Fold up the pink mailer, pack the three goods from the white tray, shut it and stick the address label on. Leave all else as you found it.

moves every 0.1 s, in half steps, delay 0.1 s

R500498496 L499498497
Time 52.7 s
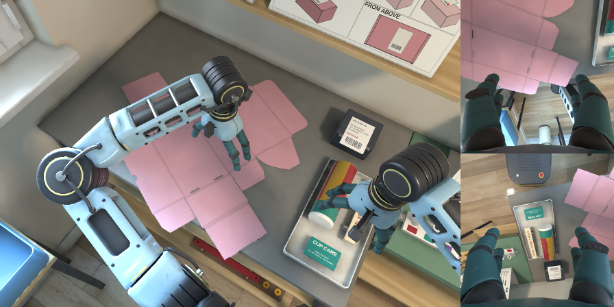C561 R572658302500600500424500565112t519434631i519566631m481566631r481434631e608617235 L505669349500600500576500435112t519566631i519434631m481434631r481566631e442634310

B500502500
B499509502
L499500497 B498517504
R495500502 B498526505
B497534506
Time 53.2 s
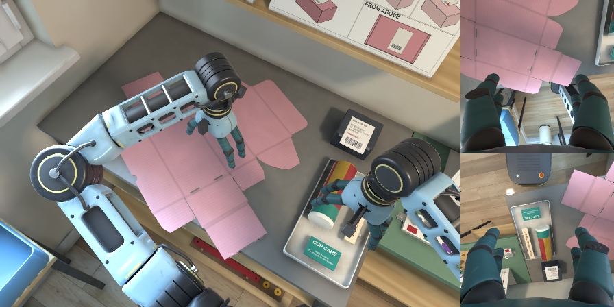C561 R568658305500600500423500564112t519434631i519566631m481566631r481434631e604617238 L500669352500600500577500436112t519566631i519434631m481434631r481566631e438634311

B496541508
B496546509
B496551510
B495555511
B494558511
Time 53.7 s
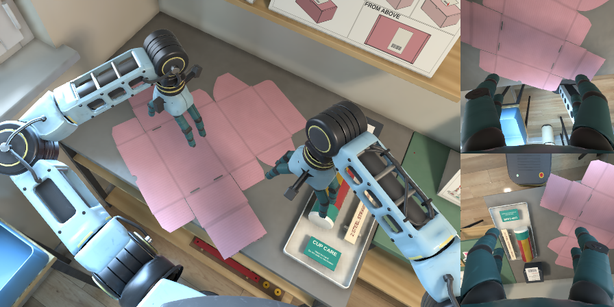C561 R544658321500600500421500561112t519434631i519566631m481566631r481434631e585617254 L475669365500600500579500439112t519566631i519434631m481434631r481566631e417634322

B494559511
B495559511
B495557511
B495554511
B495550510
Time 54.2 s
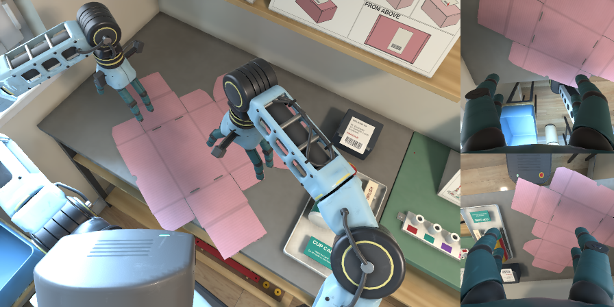C561 R512658340500600500419500558112t519434631i519566631m481566631r481434631e556617274 L441670381500600500581500442112t519566631i519434631m481434631r481566631e385634335

B496545509
B497539507
B497532506
B498524505
B499516503
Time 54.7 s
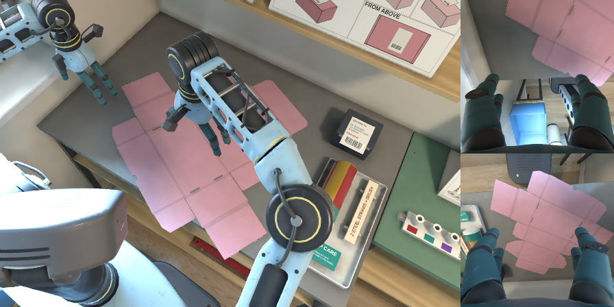C561 R490658352500600500417500556112t519434631i519566631m481566631r481434631e535617289 L418670391500600500583500444112t519566631i519434631m481434631r481566631e362633344

B499507501
hold
hold
hold
R496500498
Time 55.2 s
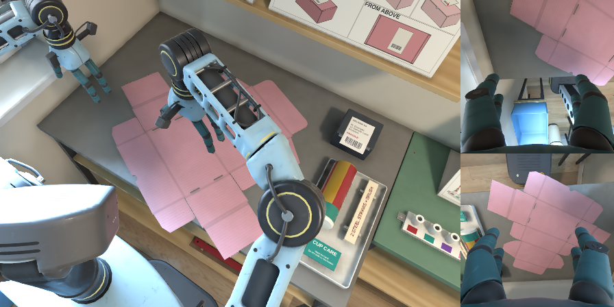C561 R488658353500600500417500555112t519434631i519566631m481566631r481434631e532617291 L416669392500600500583500445112t519566631i519434631m481434631r481566631e358633346

hold
hold
hold
hold
hold
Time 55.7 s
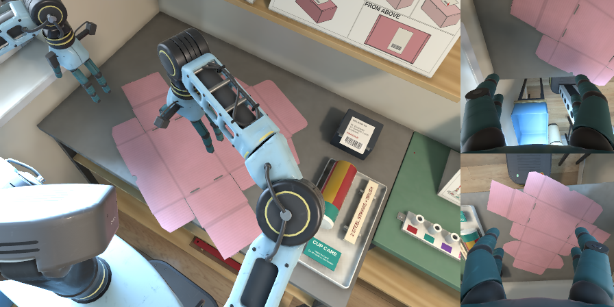C561 R488658353500600500417500555112t519434631i519566631m481566631r481434631e531617291 L416670392500600500583500445112t519566631i519434631m481434631r481566631e358634346

hold
hold
hold
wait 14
L498500499501496498500
L495504507498486495500
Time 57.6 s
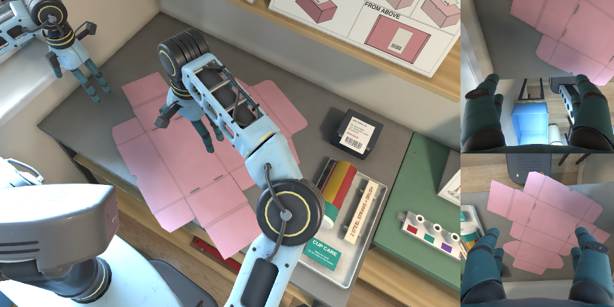C561 R488658353500600500417500555112t519434631i519566631m481566631r481434631e531617291 L416670392500600500583500445112t519566631i519434631m481434631r481566631e358634346

L488512517497470488500e490520498
L482522531493450480500e486534498
L479538543489428471500e481552498
L481554555482410466500
L487572564474396465500
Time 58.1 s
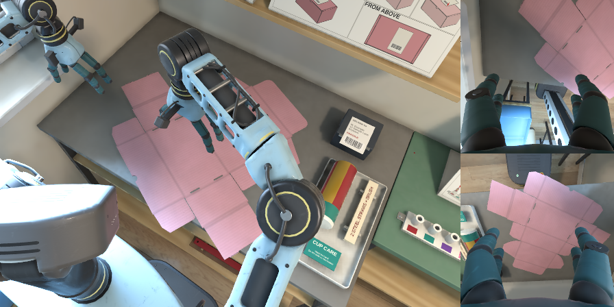C561 R488658353500600500417500555112t519434631i519566631m481566631r481434631e531617291 L413674398514599497595486474112t519566631i519434631m481434631r481566631e356639345

L504590571464386463500e503590523
L527606575454380465500e516604533
L555618574444378469500e537606544
L589624571439380476500e559592556
L622620566436386487500e581572565
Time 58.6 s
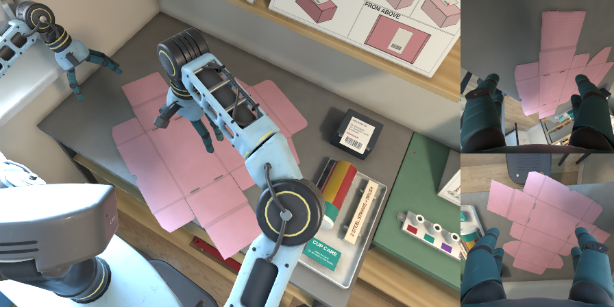C561 R488658353500600500417500555112t519434631i519566631m481566631r481434631e531617291 L417694413544590492575469558112t519566631i519434631m481434631r481566631e357658350

L646608561438392497500e597554568
L659588556443400506500e611530570
L661566552452406514500e621508568
L652540552464412522500e624484560
L633512555480416526500e619464552
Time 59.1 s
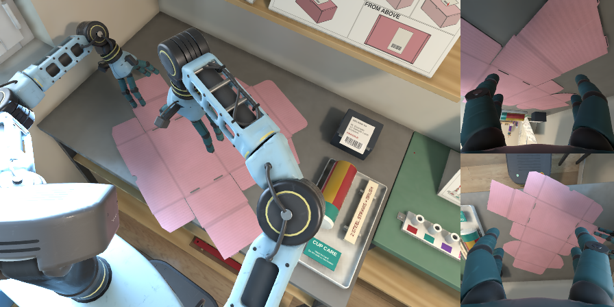C561 R488658353500600500417500555112t519434631i519566631m481566631r481434631e531617291 L447714426551585489514505599112t519566631i519434631m481434631r481566631e377669365

L612486559493420525500e609450540
L589466562503426523500e598438529
L567452562510436517500e583438519
L547446557516446513500e569446512
L532448547516458509500e554456506
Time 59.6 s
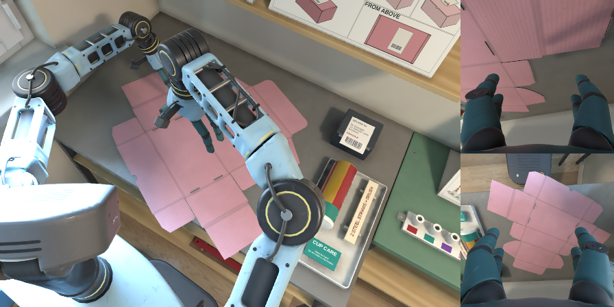C561 R488658353500600500417500555112t519434631i519566631m481566631r481434631e531617291 L467711440537592508461508592112t519566631i519434631m481434631r481566631e399660373

L521458533513470506500e535464500
L512474518509482504500e522480499
L506486507
hold
hold
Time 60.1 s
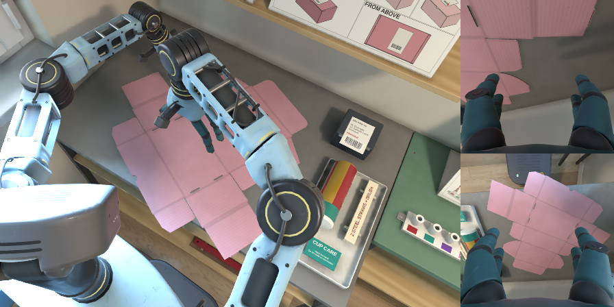C561 R488658353500600500417500555112t519434631i519566631m481566631r481434631e531617291 L470705446531593520446500584112t519566631i519434631m481434631r481566631e406653374

hold
hold
hold
L501496494
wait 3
L500498496
R503502499501502498500
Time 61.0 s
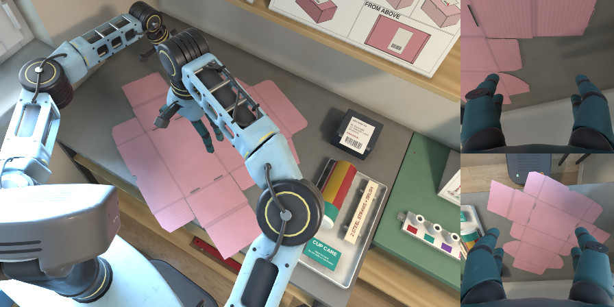C561 R488658353500600500417500555112t519434631i519566631m481566631r481434631e531617291 L470705446531593520446500584112t519566631i519434631m481434631r481566631e406653374

R505506504504506495500
R510514513510510491500
R516524522516516487500e506508507
R522532534524522484500e509514508
R527538544532528481500e511518509
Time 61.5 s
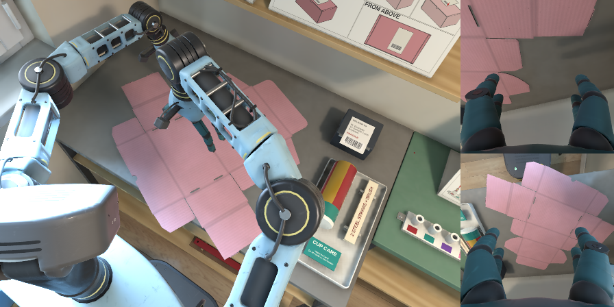C561 R490661356505600505421501561112t519434631i519566631m481566631r481434631e531617291 L470705445531593520446500584112t519566631i519434631m481434631r481566631e405653374

R529542554542530479500e511520509
R527542564553532479500e513524510
R521538572562530483500e516526509
R512530579572526490500e518530510
R494518585581518500500e520534509
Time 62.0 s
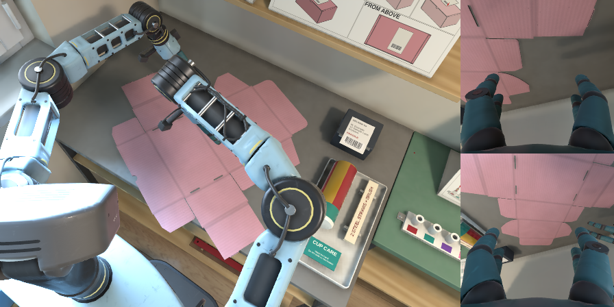C561 R495669370523591534435488575112t519434631i519566631m481566631r481434631e533622293 L470705446531593520446500584112t519566631i519434631m481434631r481566631e405652374

R471502588588508514500e525538508
R444480589594494530500e529544508
R414452583598478546500
R388422567596460559500
R370394540593440568500e545562497
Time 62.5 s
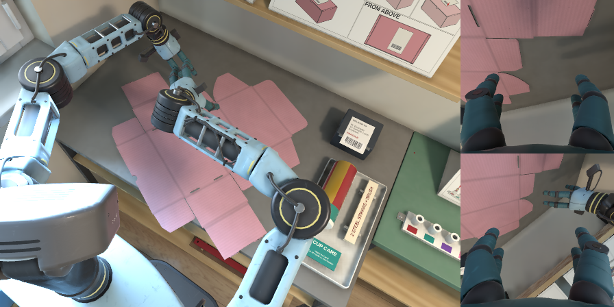C561 R486666390510557581444436552112t519434631i519566631m481566631r481434631e538629295 L470705446531593520446500584112t519566631i519434631m481434631r481566631e405652374

R363372504585422570500e549566493
R366366462577408564500e553574488
R380378420566398550500e552580485 L500496496
R400412383554394532500e553584479
R423462360539394510500
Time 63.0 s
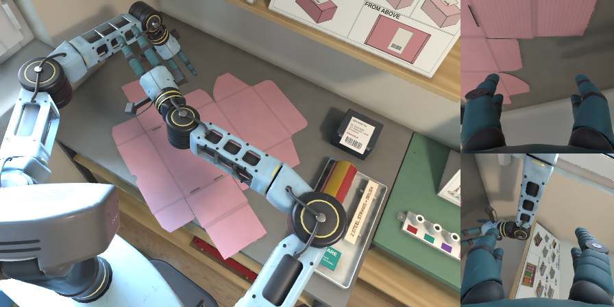C561 R458640387446499584474405483112t519434631i519566631m481566631r481434631e547641294 L470705445531593520446500584112t519566631i519434631m481434631r481566631e405652374

R449518351525400487500e544584473
R478572360511412464500e541580472
R509622378499430443500e534588467 Le506504501
R543664405487452425500e528590466
R581690439477476412500e525584463
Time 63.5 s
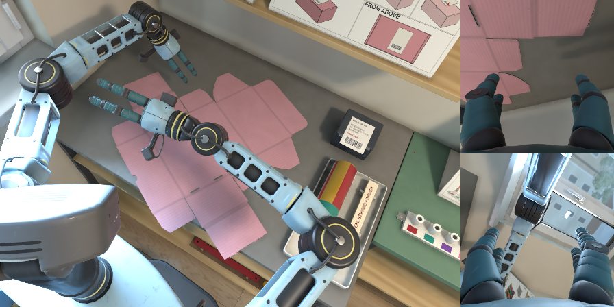C561 R449648358407504536479412457112t519434631i519566631m481566631r481434631e556656288 L470705445531593520446500584112t519566631i519434631m481434631r481566631e405653374

R617702466469498406500e521572461
R648696485465520404500e517564461
R673680498462538405500e514554462
R692658504465552409500e511546464
R702630502467564414500e511540465
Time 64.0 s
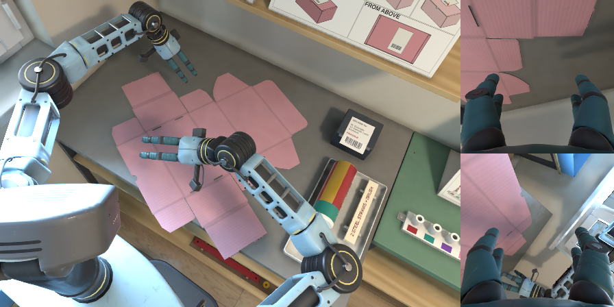C561 R476689353431565532428435478112t519434631i519566631m481566631r481434631e561672279 L470705445531593520446500584112t519566631i519434631m481434631r481566631e405653374

R703604494471570422500e508536466
R694578486476574429500e506532470
R678554477481572437500e506528472
R658536472486566446500e504524476
R633522470489558456500e502518481
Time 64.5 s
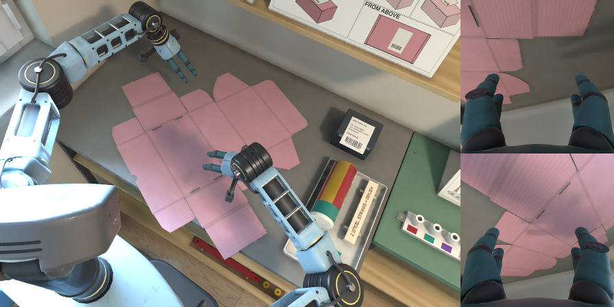C561 R516709352489592537406478527112t519434631i519566631m481566631r481434631e564679272 L470705445531593520446500584112t519566631i519434631m481434631r481566631e405653374

R607514470492550464500e499516487
R579508473495538472500e500510489
R552502481497526481500e501506494
R527500488
hold
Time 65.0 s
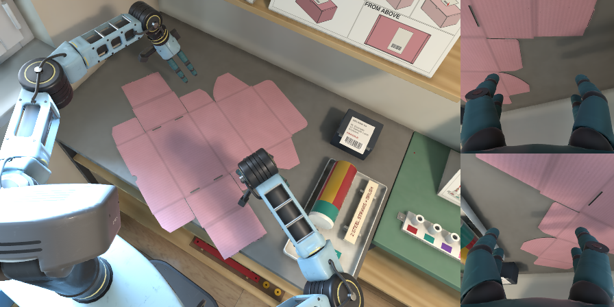C561 R535711347519593532416499554112t519434631i519566631m481566631r481434631e564682268 L470705445531593520446500584112t519566631i519434631m481434631r481566631e405653374

hold
R502500496501502498500
hold
hold
R502534496t500509500i500491500m500491500r500509500 L502530496t500490500i500510500m500510500r500490500
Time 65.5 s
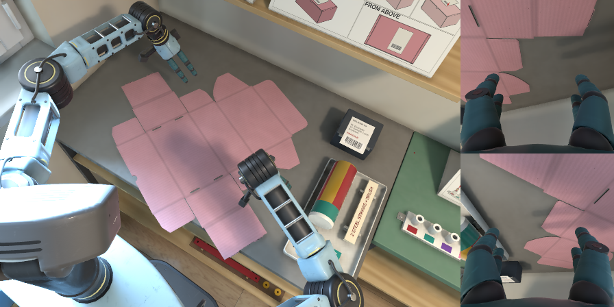C561 R536711347521593531417500556112t519434631i519566631m481566631r481434631e564683268 L470705445531593520446500584112t519566631i519434631m481434631r481566631e405653374

R503570497t500512500i500488500m500488500r500512500 L502564496t500488500i500512500m500512500r500488500
R503598497t500511500i500489500m500489500r500511500 L502590496t500489500i500511500m500511500r500489500
R502604496t500511500i500489500m500489500r500511500 L502596496t500489500i500511500m500511500r500489500
R500576496t500511499i500489500m500489500r500511500 L500598496501500498500t500489499i500511500m500511500r500489500
Rt500511495i500489497m500489497r500511497 L500592496t500489495i500511497m500511497r500489497
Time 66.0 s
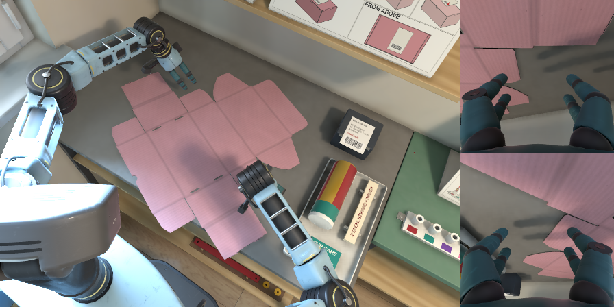C561 R537727347521593531417500556086t519450631i519552631m481552631r481448631e563687264 L470719445531593520446500584085t519550631i519448631m481448631r481552631e406658374

R500514496t500512487i500489491m500489491r500511491 L500566496t500488487i500511490m500511490r500489490
Rt500516483i500485487m500486485r500514485 Lt500484483i500514485m500514485r500486485
Rt500514485i500480484m500485483r500515483 Lt500487485i500515483m500515483r500485483
Rt500510490i500483487m500488487r500512487 Lt500490490i500512487m500512487r500488487
Rt500503496i500489490m500491490r500509490 Lt500497496i500509491m500508491r500492491
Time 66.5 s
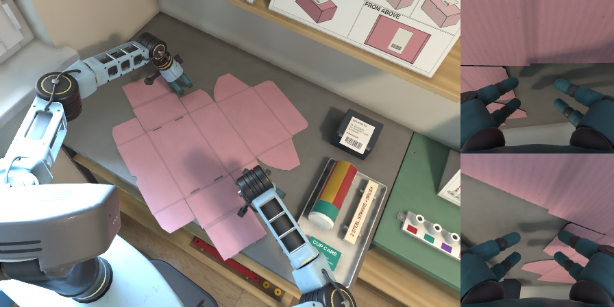C561 R537730346521593531417500556045t519472613i519533617m481531617r481469617e563689263 L471730445532593520446500584043t519528613i519469616m481469616r481531616e408664373

Rt500502498i500496496m500497496r500503496 Lt500498497i500503496m500503496r500497496
Ri500498497m500498497r500502497 L499498497t500499499i500502498m500502498r500498498
Rt500502499i500499500m500499500r500501500 Lt500497499i500503499m500503499r500497499
R501496498t500504498i500495498m500494498r500506498 Lt500499500i500501500m500501500r500499500
Rt500501499i500498499m500498499r500502499 L499498497t500497498i500504498m500504498r500496498
Rt500499500i500500499m500500499r500500499 Lt500501500i500500499m500500499r500500499
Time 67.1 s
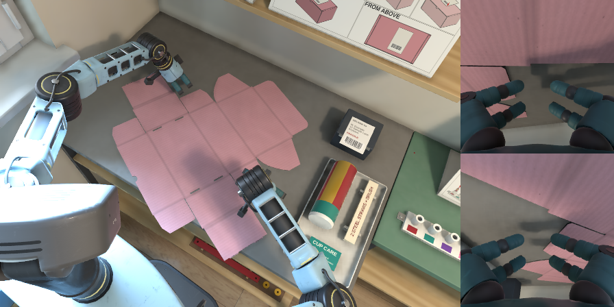C561 R537730346521593531417500556031t519477609i519524610m481523610r481477610e563689263 L471730445532593520446500584032t519524610i519475610m481475610r481525610e408664373

Rm500502500r500498500
Li500498500
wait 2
R499502497 L501500498
R500506496 L501506498
R500512496 L499510497
R500514496 L500512496
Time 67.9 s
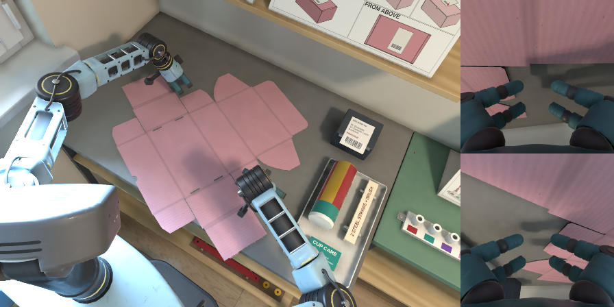C561 R537730346521593531417500556034t519475609i519525609m481524609r481476609e563689263 L470730445532593520446500584034t519525610i519475609m481475609r481525609e408664373

R500514496 L500512496
R499514497 L502512496
R501514498 L502512496
R501514498 L500512496
R502514496 L500514496
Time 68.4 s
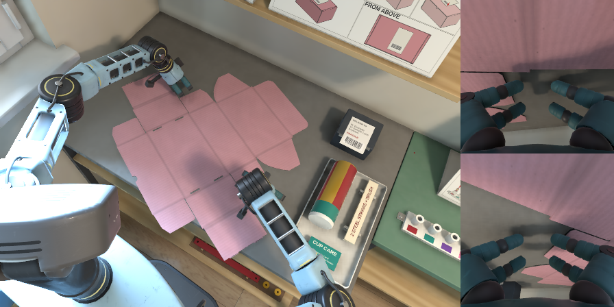C561 R537733346521593531417500556034t519475609i519525609m481524609r481476609e563690262 L471733445532593520446500584034t519525610i519475609m481475609r481525609e409665373

R501498498 L499498497
hold
R500498500
hold
Li500500501
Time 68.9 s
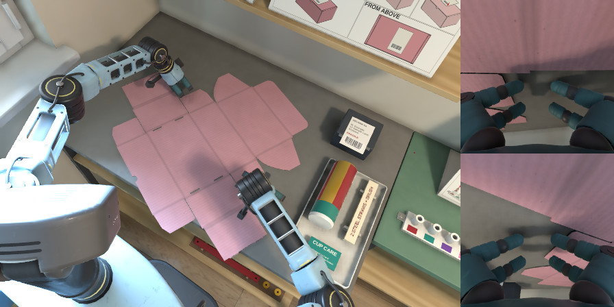C561 R537734346521593531417500556033t519475609i519525609m481524609r481476609e562690262 L471734445532593520446500584033t519525609i519475609m481475609r481525609e409665373

Lt500501501
hold
R494502498 L497500492
R488504497 L496504485
R484504497 L482504477500496500500
R480504500 L465506470500492500500
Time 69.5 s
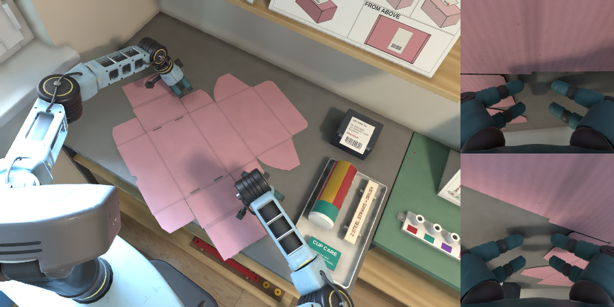C561 R536734346521593531417500556034t519475609i519525609m481524609r481476609e562691262 L470734444532593521446500584033t519525610i519476610m481475609r481525609e408665373

R479504504 L451504468500490500500i500499500
R478504506i500501501 L443504465500488500500
R480504507 L442504464498486499500
R484504506 L440504463498486499500
R486504507t500500501 L440504463498486499500i500499501
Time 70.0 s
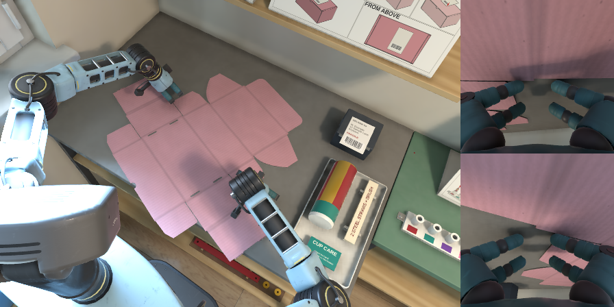C561 R533734347521593531417500556033t519475609i519524609m481524609r481476609e561691265 L461734438530593524439499579033t519525610i519475609m481475609r481525609e394663372

R487504505 L439504465498484499500
R487504505i500502501 L439504465498484499500i500499501
R486504507 L440504463498484499500
R486504507t500500501 L442504462500484500500i500499501
R486504507i500502501 L443506460500484500500
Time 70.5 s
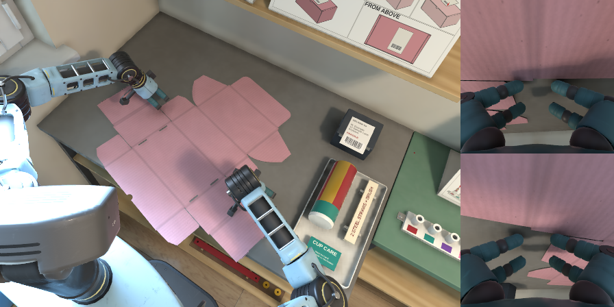C561 R530734348521593531417500556033t519475609i519524609m481524609r481476609e559692267 L449734431527593526430500572034t519525610i519475609m481475609r481525609e380661367

R489504506i500503502 L444506458500484500500
R489504506 L444506458497484501500
R488504508t500500501 L445506457497484501500
R488504508 L447506457498484499500
R488504508 L447506455500484500500
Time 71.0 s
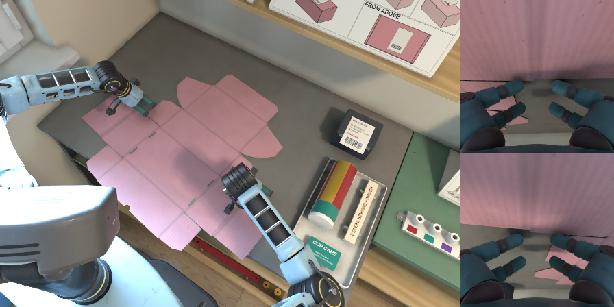C561 R528734349521593531417500556034t519475610i519524609m481524609r481476609e558692269 L438734423524593529422500563034t519525610i519475609m481475609r481525609e369660361

R489504506i500503502 L447506455500484500500
R491506505 L458506462500486500500
hold
Ri500503502
hold
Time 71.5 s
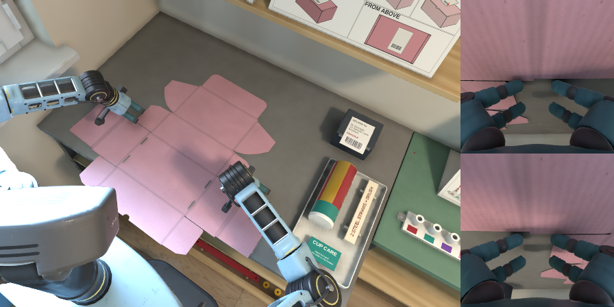C561 R527734350521593531417500556034t519475610i519525609m481524609r481476609e557693270 L429734416521592532417500555034t519525609i519475609m481475609r481525609e361659354

hold
R501488507500500504500t500501501 L497468503t500506506i500492507m500494506r500506506
R505472513499498513500 L499436506499502502500t500520518i500476522m500481520r500519520
R498470519497498523500i500503501 L507424503499510502500t500533521i500466521m500471521r500529521
R490480518495496531500t500500499i500500499 L518438493499520506500t500523514i500477514
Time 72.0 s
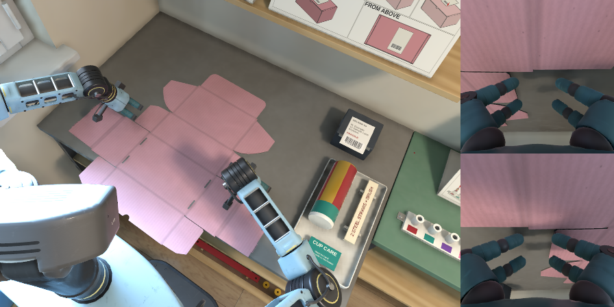C561 R527732352517594530417497555035t519475611i519527611m481524609r481476609e557692271 L429728417521593531417500556060t519538622i519461623m481465622r481535622e360659353

R481492518495496537500i500499499 L528462481499532508500t500510504i500490503
R479498519493494541500i500499499 L535484474498540510500
R476500520493494543500i500499499 L539498471497544512500i500501500
R475502522494494543500 L541502470497546512500
R476502520494494543500 L541502470497546512500e526494524
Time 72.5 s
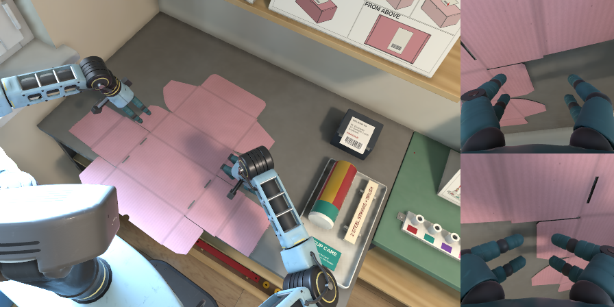C561 R522730356490596525418478553034t519475610i519525610m481524609r481476609e556692272 L435722413521595525433496574093t519554631i519445631m481445631r481555631e361658355

R477502518494494539500 L540502467499546513500
R484500513496496529500 L540502467499546513500
L540504467497546512500
L541502470497546512500
L541502470497546512500
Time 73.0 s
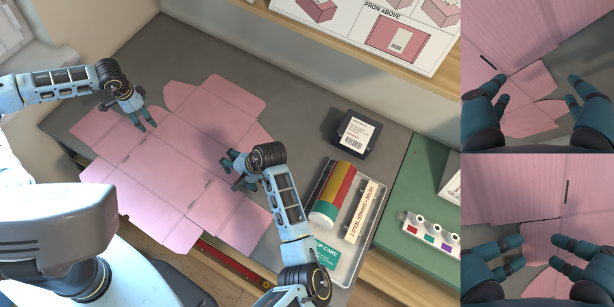C561 R518731359469593521423463552034t519475610i519525609m481524609r481476609e553693275 L444723407520597516462493592093t519554631i519445631m481445631r481555631e367657359

L541502470499546513500
L540504467499546513500e539496526
L540504467497546512500e543494527
L542502468497546512500
L541502470497546512500
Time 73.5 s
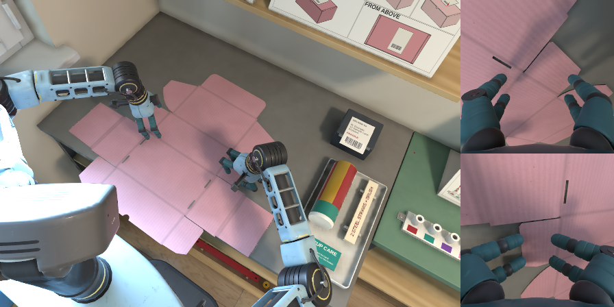C561 R518731359469593521423463552034t519475610i519525609m481524609r481476609e553693274 L452724401515598509495492600093t519554631i519445631m481445631r481555631e374657364

L541502470499546513500
L542502468499546513500
L540502467497546512500
L540502467497546512500
L542504468497546512500
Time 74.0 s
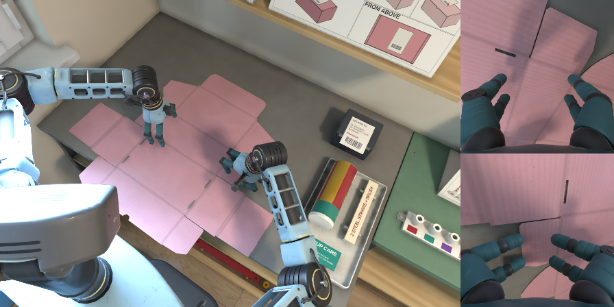C561 R518731359469593521423463552034t519475610i519525609m481524609r481476609e553694275 L460725395508600503528495596093t519554631i519445631m481445631r481555631e383656369

L542504468499546513500
L539502469499542513500
L527502477499530508500
hold
hold
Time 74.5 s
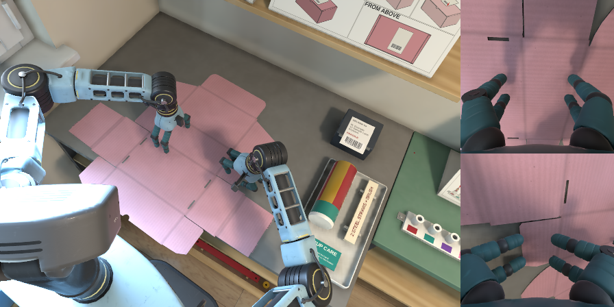C561 R518731359469593521423463552034t519475610i519525609m481524609r481476609e553694275 L468726389500600500554500584093t519554631i519445631m481445631r481555631e394656372

L501498498500502500500
hold
L501498498
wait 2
R502500501 L502498501 B499500500
R505500504 L505498504 B497500500
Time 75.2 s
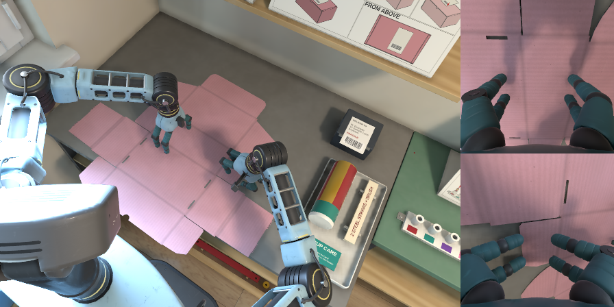C561 R518731359469593521423463552034t519475610i519525609m481524609r481476609e553694275 L468726389500600500556500583093t519554631i519445631m481445631r481555631e395656372

R508500508 L508498508 B494501500
R510498511 L510498511 B492501500
R513498514 L513498514 B490501500
R518498519 L518498519 B489501500
R521498522 L521500522 B487501500
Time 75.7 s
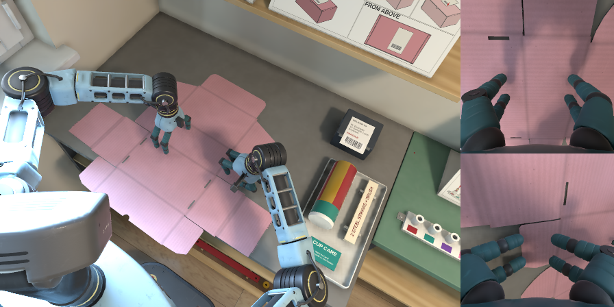C561 R518731359469593521423463552034t519475610i519525609m481524609r481476609e550693273 L468726389500600500556500583093t519554631i519445631m481445631r481555631e395657370

R522498525 L522500525 B486501500
R524498526 L523498527 B485501500
R525498528 L525498528 B485501500
R525498528 L525498528 B485502500
R527500529 L525498528 B485502501
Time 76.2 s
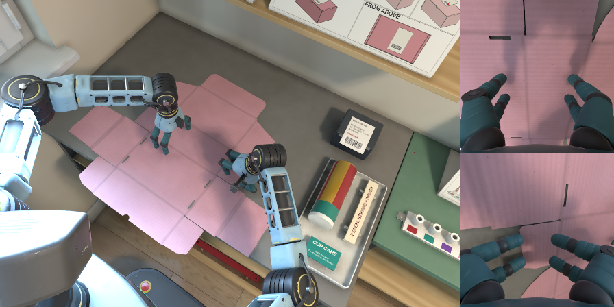C561 R518731358469593521423462552034t519475610i519525609m481524609r481476609e544690272 L468726388500600499556501583093t519554631i519445631m481445631r481555631e396657365

R525500528 L525498528 B485501501
R523498527 L524498526 B486501500
R521498522 L523498523 B488501500
R519498521 L519500521 B489501500
R516500518 L516500518 B491501500
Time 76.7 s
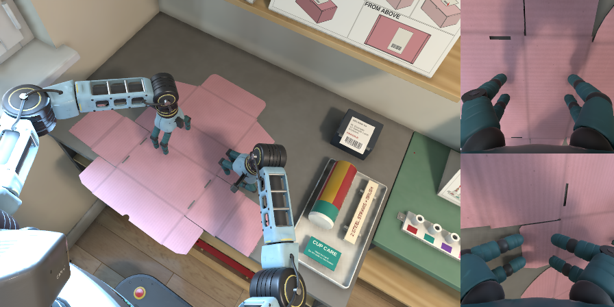C561 R518731359469593521423462552034t519475610i519525609m481524609r481476609e537687271 L468726388500600499555501583093t519554631i519445631m481445631r481555631e398658359

R512498514 L514498513 B493501500
R509498508 L509498510 B495500500
R507498505
R504498502
hold
